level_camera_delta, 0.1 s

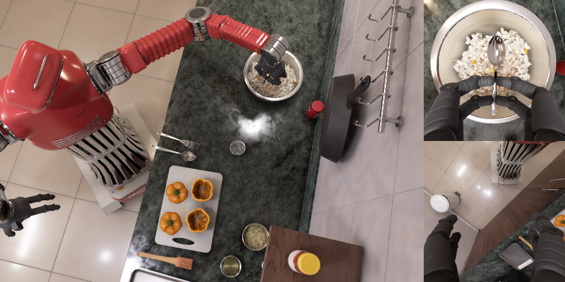R -545 1122 68, 0 100 0, 85 0 53, 126, tips 18 -74 147, 18 74 147, -18 74 147, -18 -74 147. L 224 1312 615, 9 99 6, 76 -3 -65, 0, tips 18 8 130, 18 -7 130, -18 -9 130, -18 9 130. Camera 1412, 0 97 26, 100 0 0

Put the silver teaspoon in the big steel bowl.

R500500500r500500500 L501528499499500499500t500497498i500502499m500503499r500494496
